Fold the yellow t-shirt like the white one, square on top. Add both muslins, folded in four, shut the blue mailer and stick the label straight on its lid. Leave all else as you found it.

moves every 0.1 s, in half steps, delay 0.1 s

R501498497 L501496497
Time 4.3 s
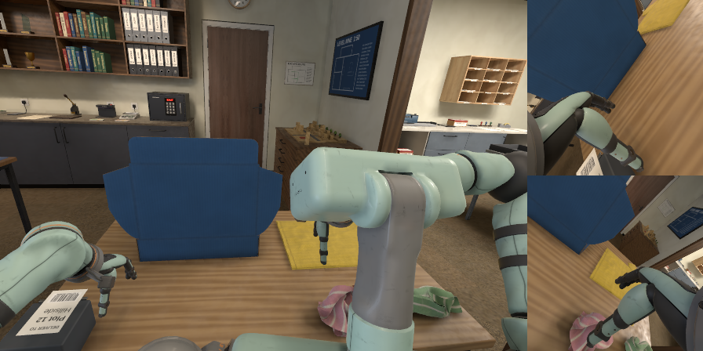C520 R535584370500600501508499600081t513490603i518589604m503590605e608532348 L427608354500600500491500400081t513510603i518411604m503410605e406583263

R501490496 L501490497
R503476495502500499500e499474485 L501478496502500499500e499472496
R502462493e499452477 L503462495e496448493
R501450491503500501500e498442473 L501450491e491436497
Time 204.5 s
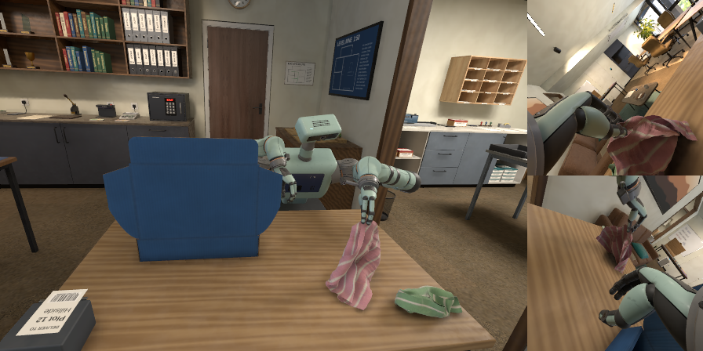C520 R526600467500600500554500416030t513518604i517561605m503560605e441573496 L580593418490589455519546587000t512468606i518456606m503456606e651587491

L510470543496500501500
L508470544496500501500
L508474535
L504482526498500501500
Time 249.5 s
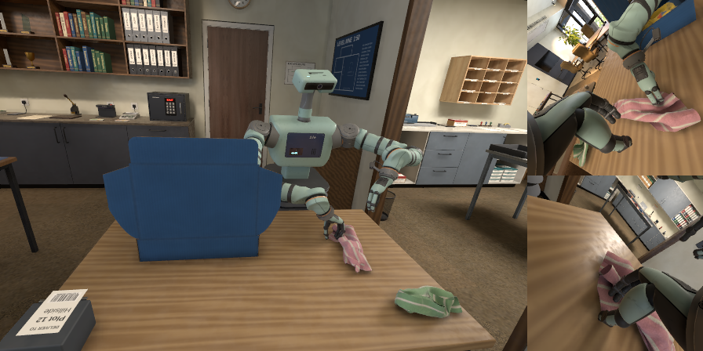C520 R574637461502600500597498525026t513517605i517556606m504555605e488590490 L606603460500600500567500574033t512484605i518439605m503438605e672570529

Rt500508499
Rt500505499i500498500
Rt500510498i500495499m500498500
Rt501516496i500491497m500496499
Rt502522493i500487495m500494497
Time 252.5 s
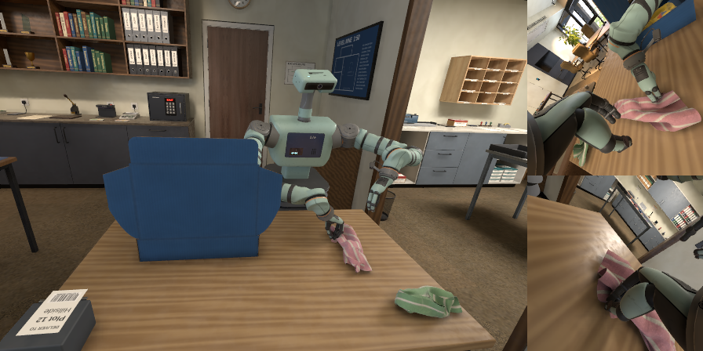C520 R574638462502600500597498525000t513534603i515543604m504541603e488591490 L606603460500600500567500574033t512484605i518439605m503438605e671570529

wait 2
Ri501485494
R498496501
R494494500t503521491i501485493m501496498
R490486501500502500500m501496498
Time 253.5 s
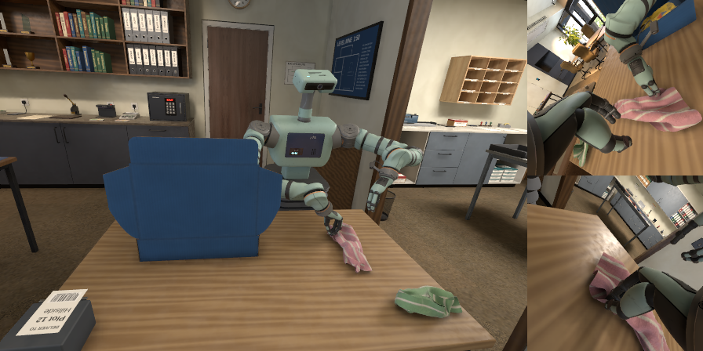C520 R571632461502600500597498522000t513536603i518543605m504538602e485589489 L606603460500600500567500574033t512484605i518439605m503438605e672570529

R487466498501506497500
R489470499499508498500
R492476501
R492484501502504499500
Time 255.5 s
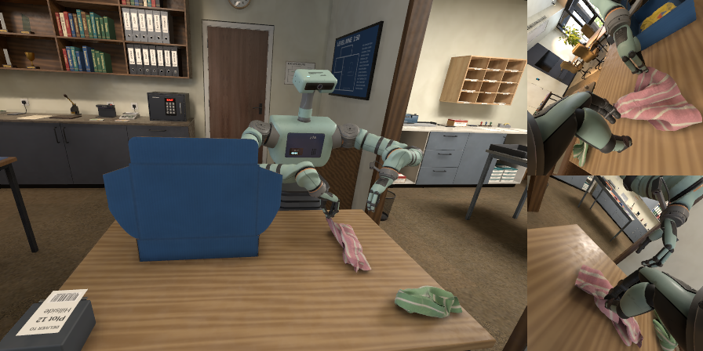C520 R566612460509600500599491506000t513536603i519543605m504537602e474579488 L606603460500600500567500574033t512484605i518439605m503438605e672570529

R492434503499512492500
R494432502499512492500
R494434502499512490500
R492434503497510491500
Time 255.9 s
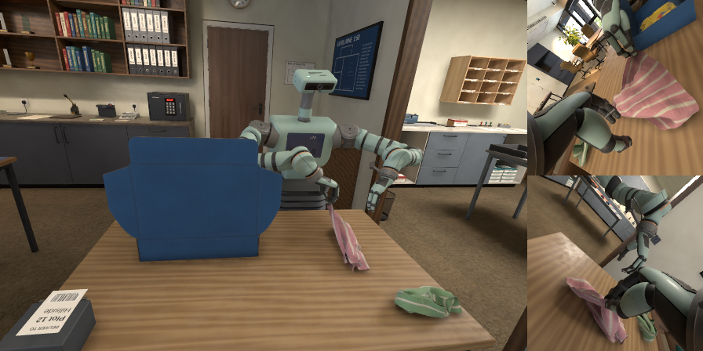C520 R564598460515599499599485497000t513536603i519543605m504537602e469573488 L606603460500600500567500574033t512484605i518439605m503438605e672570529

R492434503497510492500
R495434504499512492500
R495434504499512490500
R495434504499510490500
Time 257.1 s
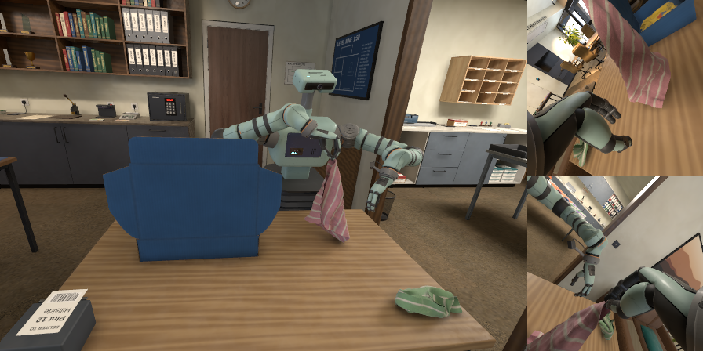C520 R562556461534593489590465473000t513536603i519543605m504537602e462553489 L606603460500600500567500574033t512484605i518439605m503438605e672570529

R496434506497512491500
R498446507497508492500
R499460504499506496500
R499478503499504498500
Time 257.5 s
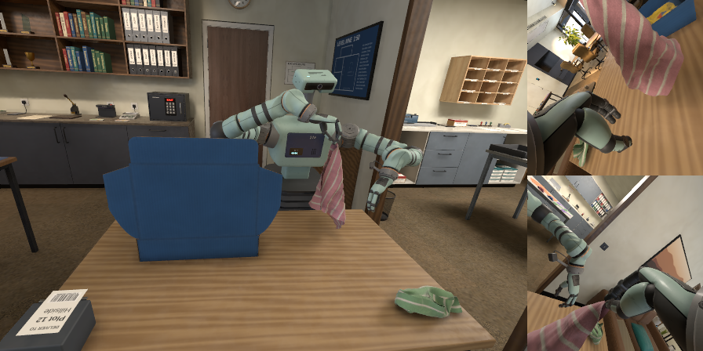C520 R562543461539591485585458467000t513536603i519543605m504537602e461546490 L606603460500600500567500574033t512484605i518439605m503438605e672570529

hold
hold
hold
hold
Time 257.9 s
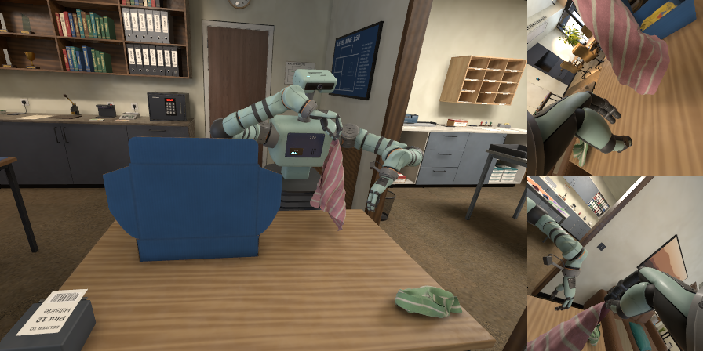C520 R562540461539591484584458465000t513536603i519543605m504537602e462544490 L606603460500600500567500574033t512484605i518439605m503438605e672570529

hold
hold
hold
hold
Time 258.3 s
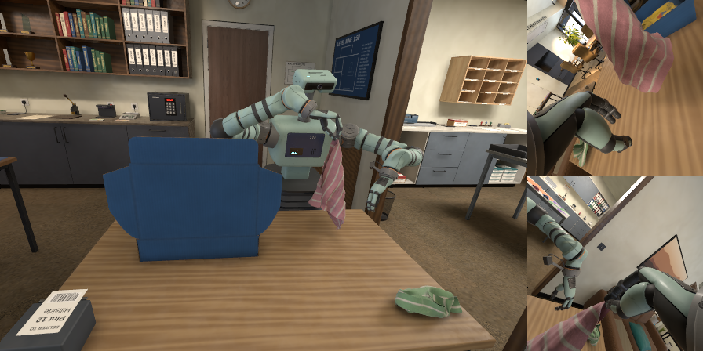C520 R562540461539591484584458465000t513536603i519543605m504537602e461544490 L606603460500600500567500574033t512484605i518439605m503438605e672570529

hold
hold
hold
hold
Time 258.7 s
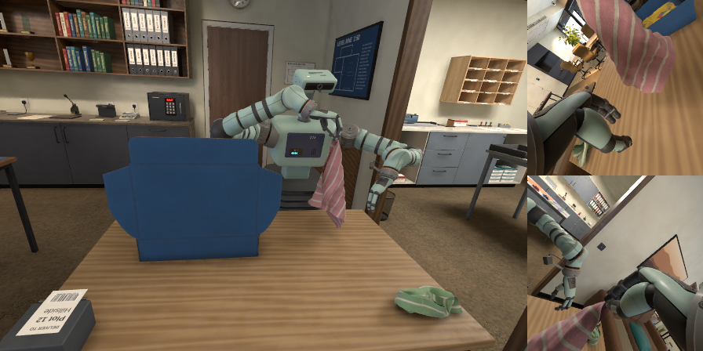C520 R562540461539591484584458465000t513536603i519543605m504537602e461544490 L606603460500600500567500574033t512484605i518439605m503438605e672570529

hold
hold
hold
hold
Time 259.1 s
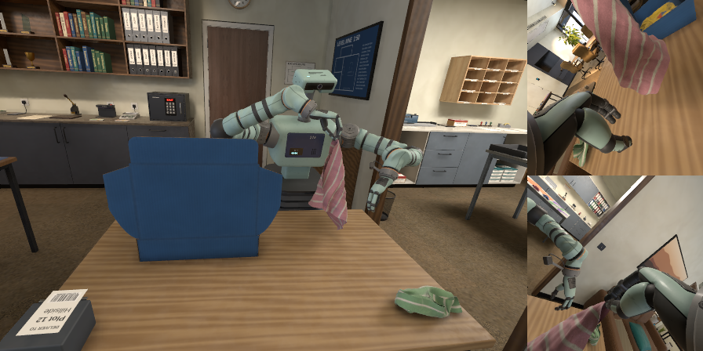C520 R562540461539591484584458465000t513536603i519543605m504537602e461544490 L606603460500600500567500574033t512484605i518439605m503438605e672570529

hold
hold
hold
hold
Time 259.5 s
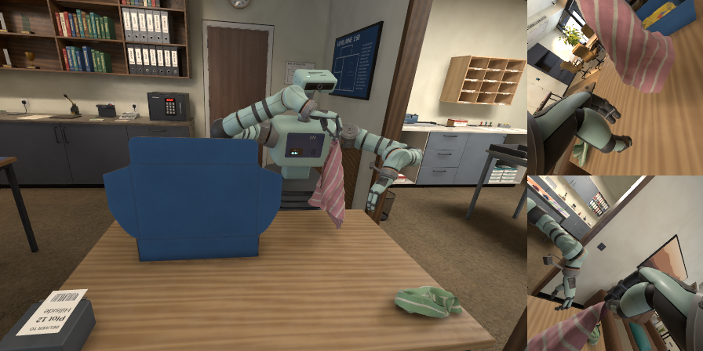C520 R562540461539591484584458465000t513536603i519543605m504537602e461544490 L606603460500600500567500574033t512484605i518439605m503438605e672570529

hold
hold
hold
hold
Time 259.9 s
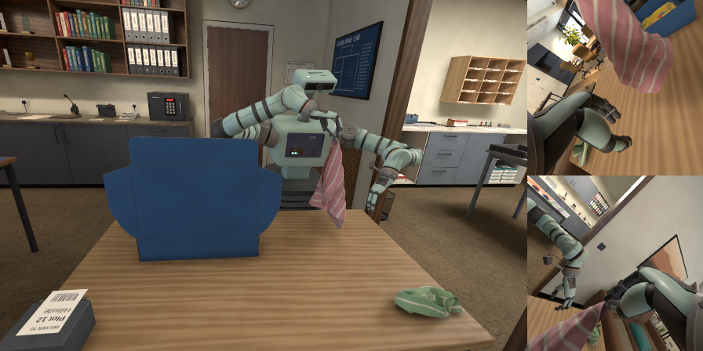C520 R562540461539591484584458465000t513536603i519543605m504537602e461544490 L606603460500600500567500574033t512484605i518439605m503438605e672570529

hold
hold
hold
hold
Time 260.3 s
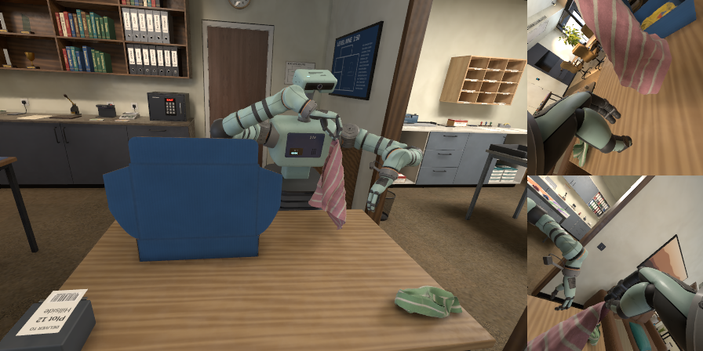C520 R562540461539591484584458465000t513536603i519543605m504537602e461544490 L606603460500600500567500574033t512484605i518439605m503438605e672570529

hold
hold
hold
hold
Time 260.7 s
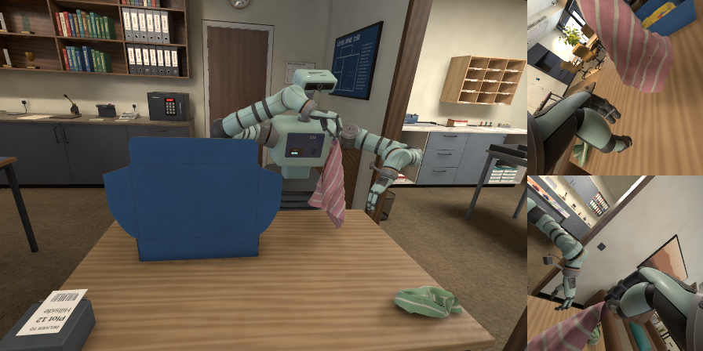C520 R562540461539591484584458465000t513536603i519543605m504537602e461544490 L606603460500600500567500574033t512484605i518439605m503438605e672570529

R498496501500496500500 L499496503499496504500t500502500i500497500m500497500
R498498501501494502500 L500496500501492508500t500505500i500494500m500494500
R499498498499490504500 L500498500503486514500
R501498496499486504500 L500498500502482518500
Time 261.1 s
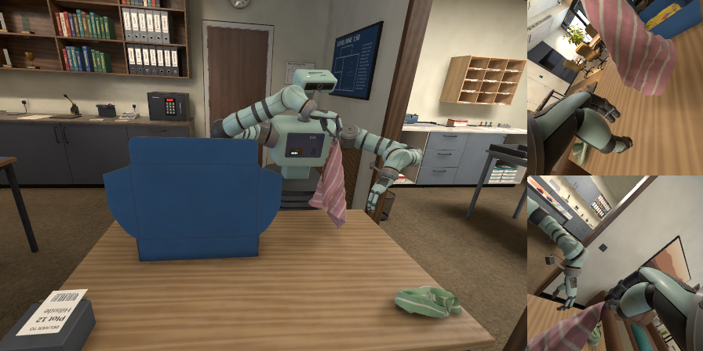C520 R562540461539591485585459468000t513536603i519543605m504537602e462545490 L605603459496600500564502577039t512486605i518435605m503434605e672570530

R501498496499486504500 L502498499502482518500m500499500
R499496496499486504500 L502496499502482518500
R499496496499484504500 L500496500502480520500
R499498496499484504500 L500498500502480520500
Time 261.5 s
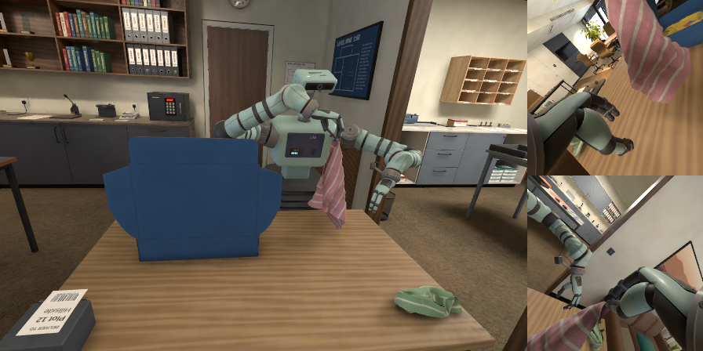C520 R562541460537592489590462478000t513537603i519543605m504537602e465546488 L605603459481598500552509585043t512488605i518433605m503432605e674572533

R499498496499486504500 L500498500502482518500
R499498496499486504500 L500498500502482518500
R499498496499484504500 L500498500502480520500
R501498496499484504500 L500498500502480520500
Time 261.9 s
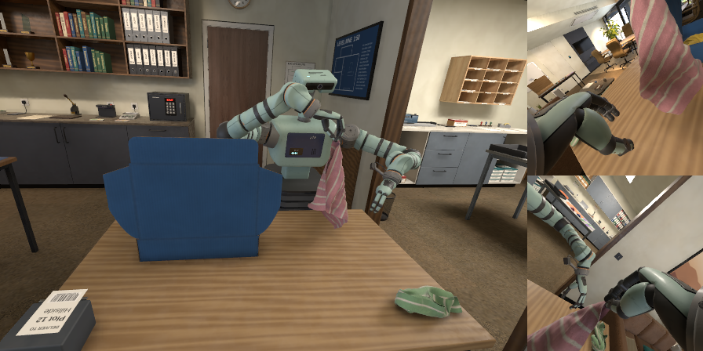C520 R562541458534594493593465489000t513537603i519542605m504537602e468546487 L605603458467594499537514592044t512488605i518433605m503432605e675575536

R501496496499486504500 L500498500502482518500
R499496496499486504500 L499498503502482518500
R499498496499484504500 L499498503502480518500
R499498496499484503500i497484493 L500498500502480518500
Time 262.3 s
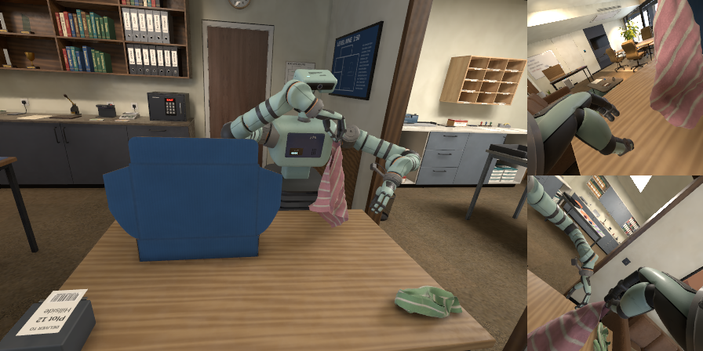C520 R562541457531595497595469500000t513537603i519542605m504537602e472546486 L605603458454589495521517596044t512488605i518433605m503432605e676577540

R499496496499486504500 L498498501502482520500
R499496496499486504500 L498498501502482520500
R499498496499486504500i497484492m500497499 L500498500502480518500
R499498496499486504500t503520491 L498500501502480518500
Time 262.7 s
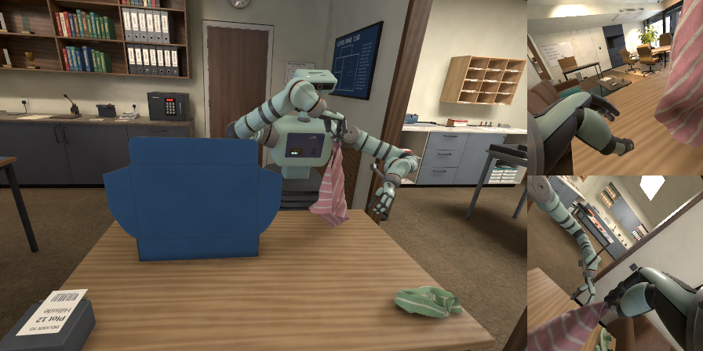C520 R562541456529596500595472511000t512537603i518541605m504537602e476545484 L605603457443581489504516599044t512488605i518433605m503432605e677581543

R499498496499486504500 L498500501502482518500
R499498496499486504500i497484492 L498498501502482518500
R499498496499484504500 L499498503502480520500
R501498496499484504500 L499498503502480520500
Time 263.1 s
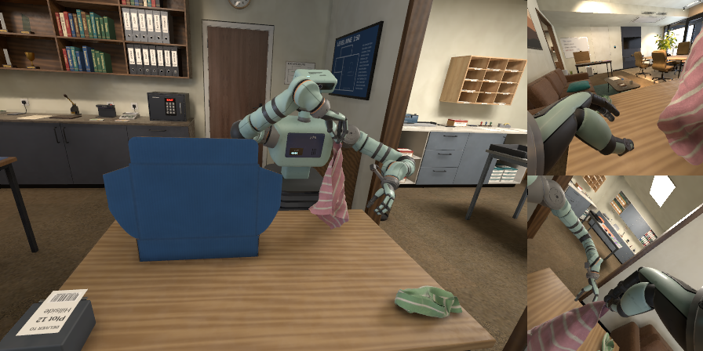C520 R562541454525597503594475522000t512538603i519542605m504537603e481544484 L605603457434572481487514598044t512488605i518433605m503432605e676586546

R499498496499486504500m500496498 L498498501502482518500
R499496496499486504500 L498500501502482518500
R499496496499486504500i497483491 L496500501502480518500
R499498496499486504500t504520490 L496500501502480518500
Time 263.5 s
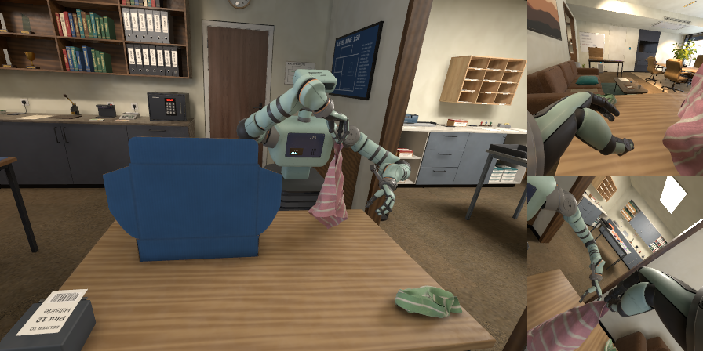C520 R562541453521598506592478533000t512538603i518542605m503537603e487541483 L604603456427562472471509595044t512488605i518433605m503432605e674593549

R499498496499484504500i497482491 L498498501502482518500
R499498496499486504500e542492499 L498498501502482518500
R499498498499488504500 L497498503501484516500
R498500501499492504500 L497498503501488510500
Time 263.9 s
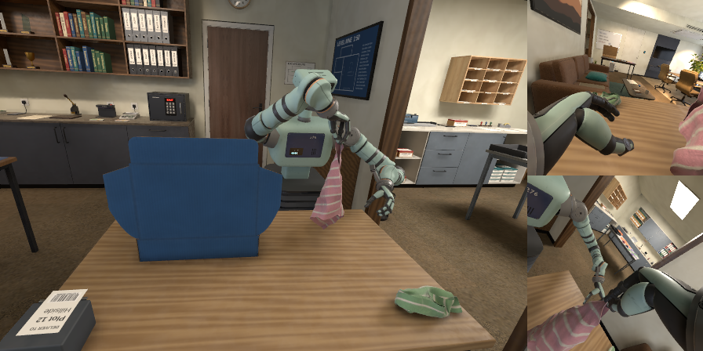C520 R563541451517598508588481543000t511539603i519541605m503537603e494539483 L604603456423552463457502590044t512488605i518433605m503432605e670601551

hold
R496496501 L498498501501498502500
Rm501496498
hold
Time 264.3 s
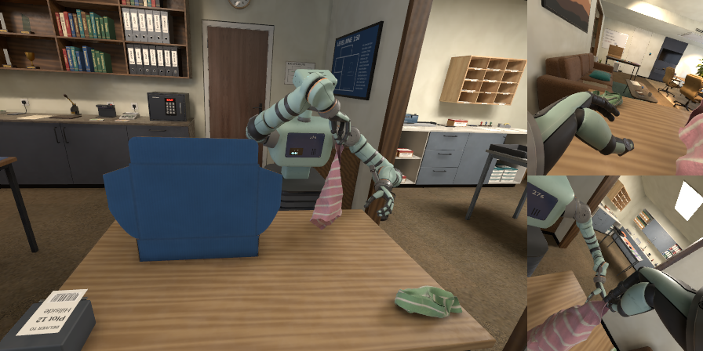C520 R562542451515599508588483545000t511539603i519541605m503537603e497538484 L604603456423550460453500589044t512488605i518433605m503432605e668604552

L499496503
hold
hold
hold
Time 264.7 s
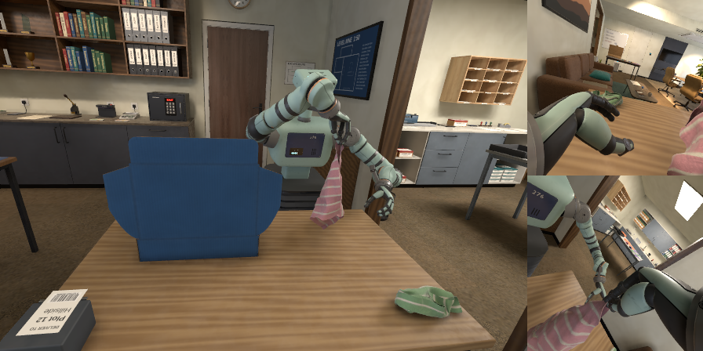C520 R563542451515599508588483545000t511539603i519541605m503537603e497538484 L604603456423550460453500589044t512488605i518433605m503432605e668604552

hold
hold
hold
hold
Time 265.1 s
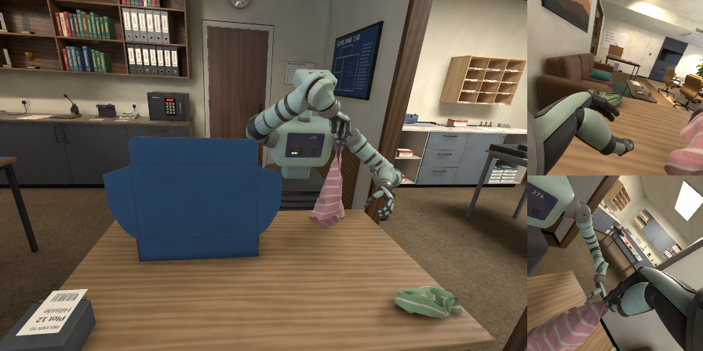C520 R562542451515599508588483545000t511539603i519541605m503537603e497538484 L604603456423550460454500589044t512488605i518433605m503432605e668604552

hold
hold
hold
hold
